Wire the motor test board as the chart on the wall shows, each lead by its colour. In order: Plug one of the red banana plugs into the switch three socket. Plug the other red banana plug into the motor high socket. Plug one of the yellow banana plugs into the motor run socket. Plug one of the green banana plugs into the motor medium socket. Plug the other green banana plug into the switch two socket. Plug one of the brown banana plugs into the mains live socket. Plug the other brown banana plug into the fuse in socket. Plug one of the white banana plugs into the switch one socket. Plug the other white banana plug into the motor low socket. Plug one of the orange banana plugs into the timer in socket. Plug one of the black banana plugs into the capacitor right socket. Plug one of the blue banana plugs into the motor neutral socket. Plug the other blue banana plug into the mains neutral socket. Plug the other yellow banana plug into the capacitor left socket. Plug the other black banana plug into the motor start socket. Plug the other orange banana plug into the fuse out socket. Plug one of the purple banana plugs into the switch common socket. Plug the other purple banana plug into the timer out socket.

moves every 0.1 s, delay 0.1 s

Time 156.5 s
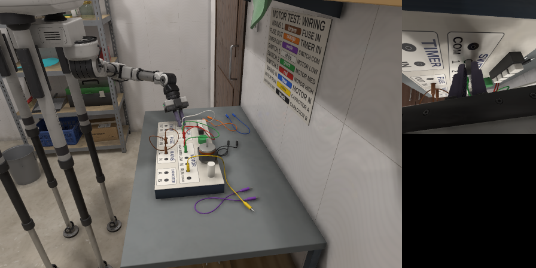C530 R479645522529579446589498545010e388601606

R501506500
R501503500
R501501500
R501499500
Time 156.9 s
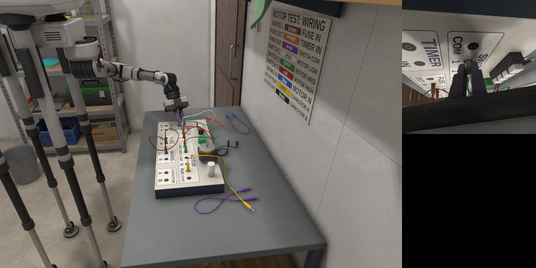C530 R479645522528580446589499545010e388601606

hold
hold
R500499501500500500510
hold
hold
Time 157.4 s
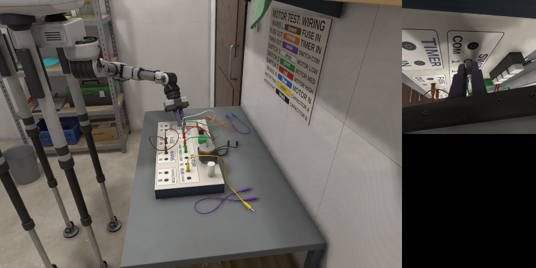C530 R479645522527580447590499545010e389601606

hold
R500500500
hold
R499498501
R498494504
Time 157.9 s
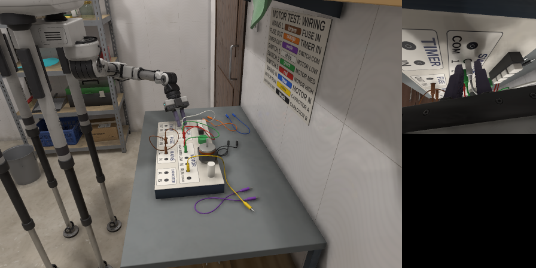C530 R479645522527580447589499545020e389600606

R495487508
R492479513e487486505
R490471519e482482506
R488465523e480480505
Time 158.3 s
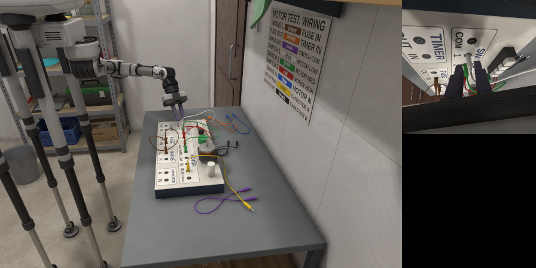C530 R476638527527580447589499545020e386597607

R488461524500499503500e484477505
R489460523501498508500e494471506
R494462521503496513520e511462506
R499465518505494519500e525453506
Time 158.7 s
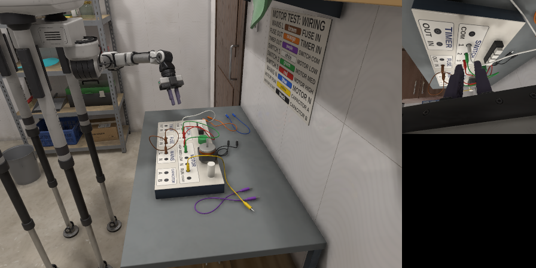C530 R472621537523583449588505547020e380587610

R504470517507492524500
R508477519510490528500
R512487522512489529500
R514498525514489528500e550462487
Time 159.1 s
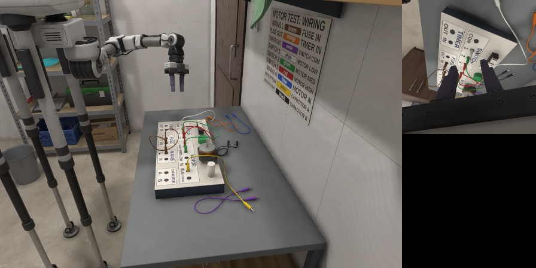C530 R474610546496592462575528560040e394566610

R513510524516488527500e548470484
R511521520518488526500e550481481
R509531515520489525500e550492479
R506539511521490523500e551500476
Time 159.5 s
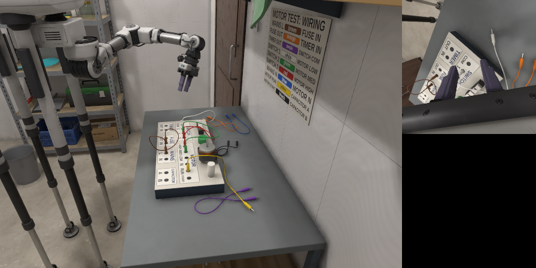C530 R479615555464591481549536579040e415554603

R504545507523490522500e550505473
R503546505524490521500e553504466
R504542504523492518500e549509465
R503536504521494515500
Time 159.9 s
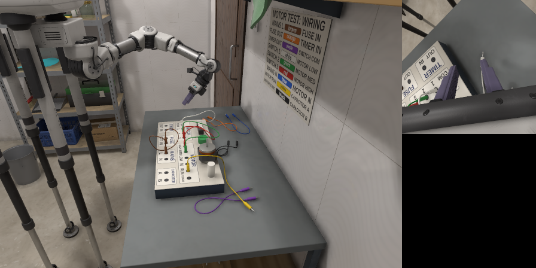C530 R481633558437578503527519594040e437555591

R502528503517496511500
R501520502511498507500
R500511500506499503500
R500504500
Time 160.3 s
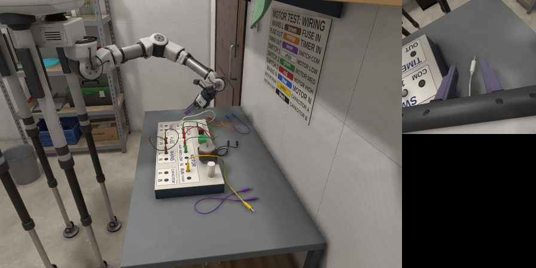C530 R482644560426566515520501598040e450563581

R500501500501500500500
R500500500
hold
hold
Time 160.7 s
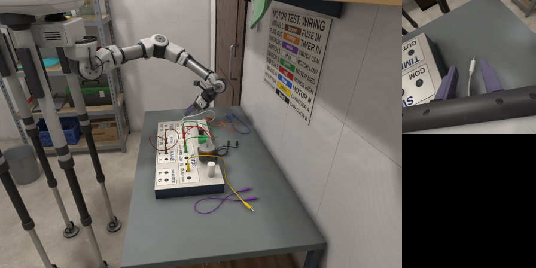C530 R482644559426565516520500598040e451564580

R497506501499503500484
R493513502499506500500
R489520503500509499500e498502502
R488524503500510499500
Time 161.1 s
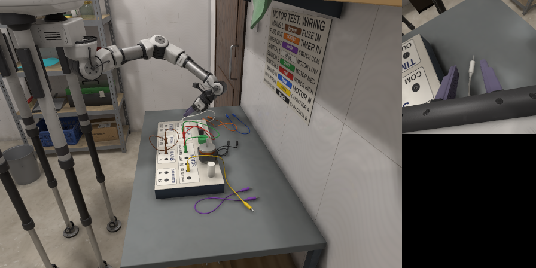C530 R480648560427566519526501597031e450565580

R490522502500507499500
R494518502500503500500
R498511501
R499507500500501500500
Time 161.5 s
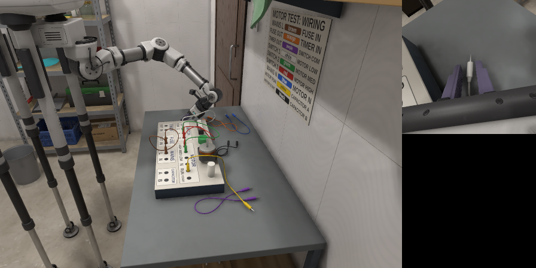C530 R476656561429566525534500594024e450568581

R500503500
hold
hold
R500500500500500500476
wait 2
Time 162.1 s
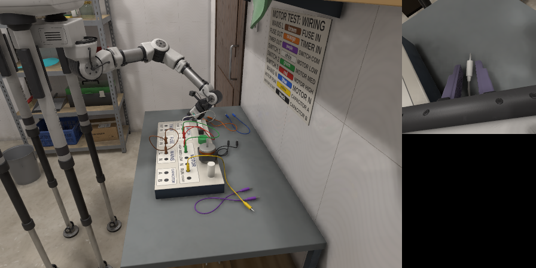C530 R476658561430566526535500594024e450569581

hold
hold
hold
hold
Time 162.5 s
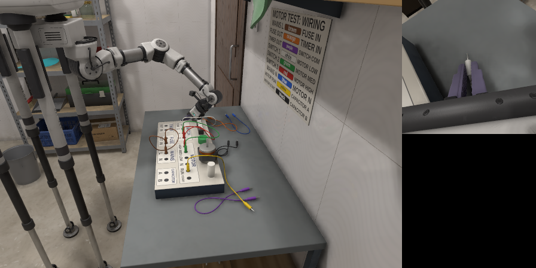C530 R476658561430566526535500594010e450569581

hold
hold
R500496500
R500491499501499499500
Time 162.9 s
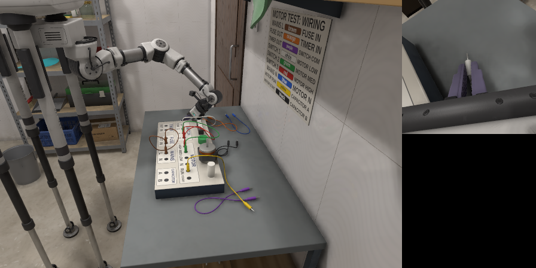C530 R476658561430566526535500594010e450569581

R500481497502499496500e495482504
R500471494503499492500e491470506
R501458490505497486500e485457508
R500450486507496482500e480449507
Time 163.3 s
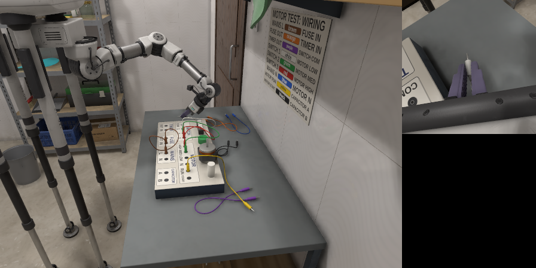C530 R476648559435571528533494594010e448561582

R501446480508495478500e477444503
R501449475508494476500e476456504
R502458466507493475500e480479508
R503468458505492475500e491493504
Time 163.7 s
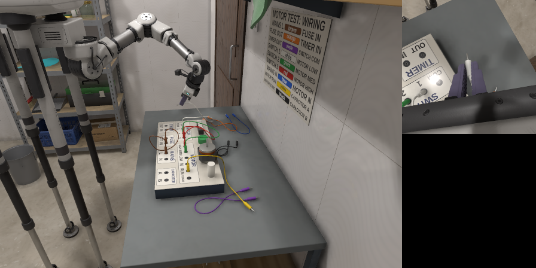C530 R476626550460586533520473594010e439540585

R505480449504492475500e505503497
R506488442503492475500e516504488
R506494438502492474500e524504480
R507496436501492474500e531508474
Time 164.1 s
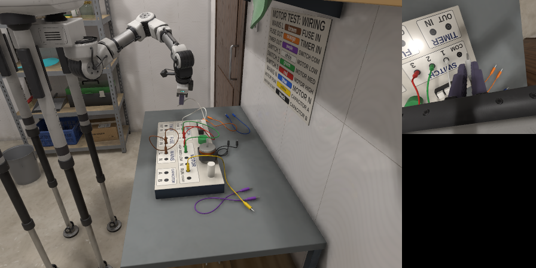C530 R478618527491593535497464593010e440539583

R507498435499492474500e533505468
R507500436497492474500
R506501436496492474500
R506503436495492475500e531498444
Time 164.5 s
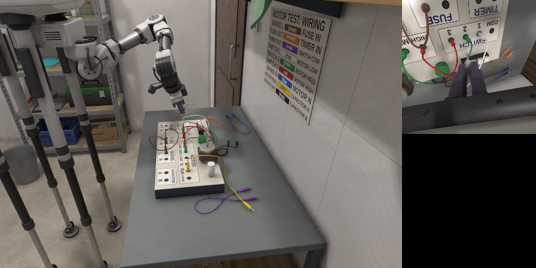C530 R481617500523591535474472592010e453540569

R506505437494493476500e528500440
R506508440493494477500e524505440
R506514448494496481500e520512445
R505522458495497486500e516519453
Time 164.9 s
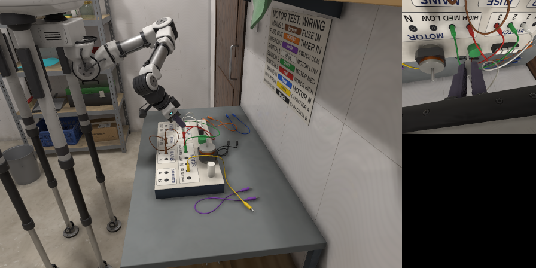C530 R484620474550581531458491590010e465541543

R503529470497498492500e512521463
R502532481498499496500e507515471
R502528489499500498500e504510480
R501522494e503510489
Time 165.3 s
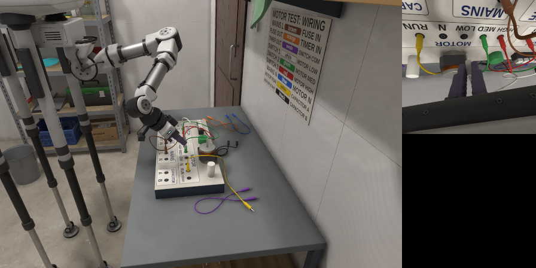C530 R485632462558576529455500589010e470548526

R500515498
R500508500
hold
hold
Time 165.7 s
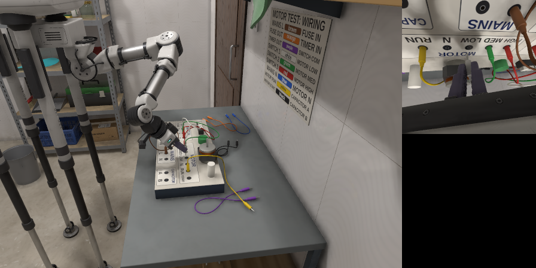C530 R485638461558576529456500590010e471552522

R500500500
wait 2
R501503503
R501506505501500500500
R501508504
R501508502
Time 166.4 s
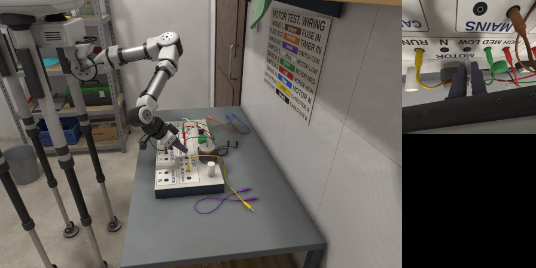C530 R485639463558576529456499590010e471553523

R501509501
R500509501
R500511500e501504497
R500513500
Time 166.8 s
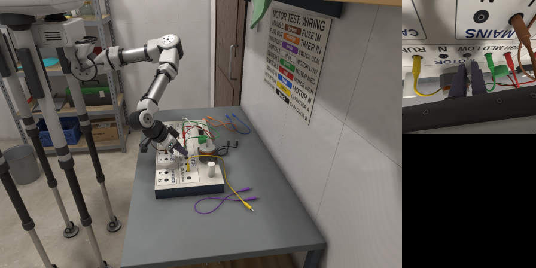C530 R486643463558576529456499590010e472555523

R500514500
R500514500
R501512500
hold
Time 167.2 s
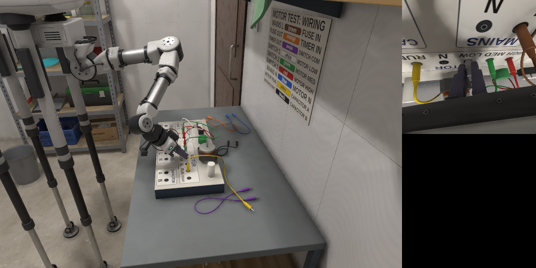C530 R485645463559575530455500590010e472557521

hold
R500506501
R500503501
R500501500
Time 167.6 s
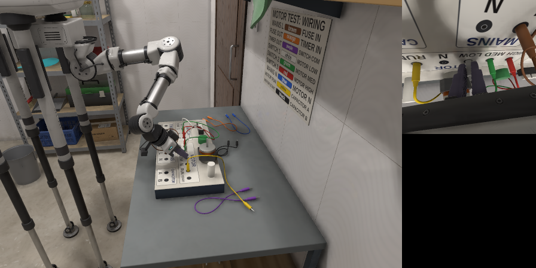C530 R486645463559575530456500590010e472557521

R500499500
hold
hold
R500499500500500500510
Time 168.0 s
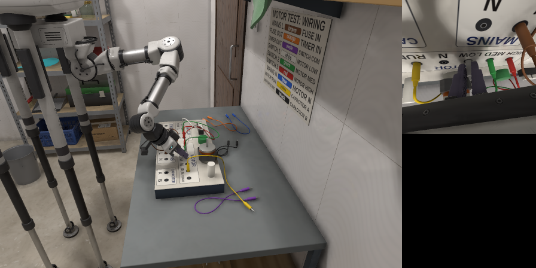C530 R486645463558576529456499590010e472557522

hold
hold
hold
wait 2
R498498499
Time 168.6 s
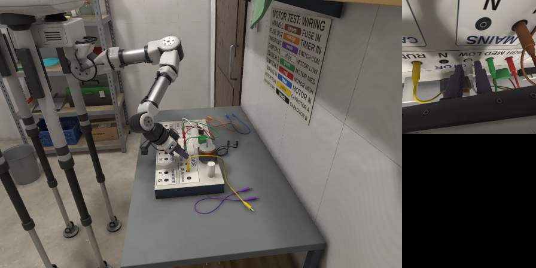C530 R486645463558576529456499590020e472557522

R495494498
R489487495e499491496
R483478492e498486493
R478470488e497484490
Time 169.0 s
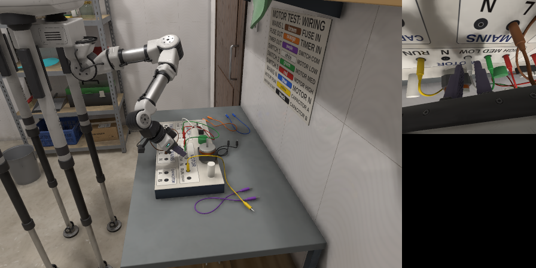C530 R482641462558576529456499590020e472555521

R473465487501500501500e496483488
R476464493503502503500e495481493
R483466503507504506500e495479503
R494472518512506510520e495481516
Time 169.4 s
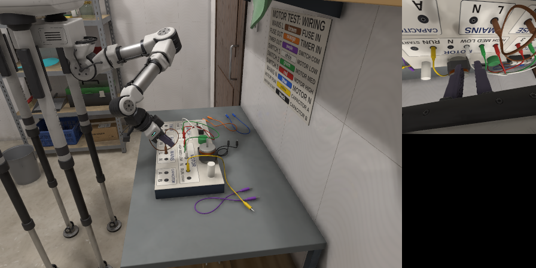C530 R472626458557577530458496591020e470548518

R506480534516509515500e494483531
R516489548517511518500e492486544
R522495556517512519500e490490550
R524498560517513520500e487491548
